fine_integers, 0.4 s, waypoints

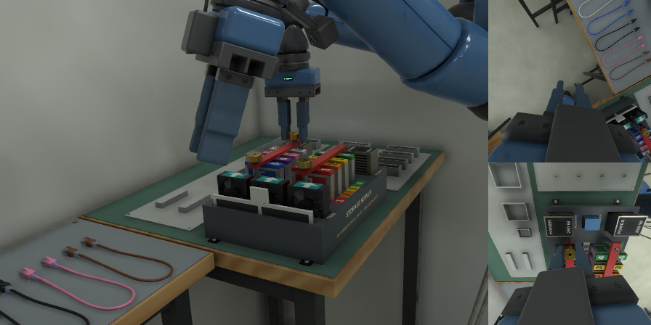R 474 48 130, 0 0 -100, -98 -18 0, 23. L 321 504 237, 22 26 -94, 77 -64 -1, 25. Base. Camera 48 850 352, 54 -79 -29, -84 -55 -7
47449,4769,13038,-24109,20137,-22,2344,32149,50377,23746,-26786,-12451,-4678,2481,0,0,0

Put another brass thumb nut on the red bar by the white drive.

47450,4778,13103,-15178,27512,-21,3844,32138,50373,23750,-26785,-12452,-4679,2481,9,8,3
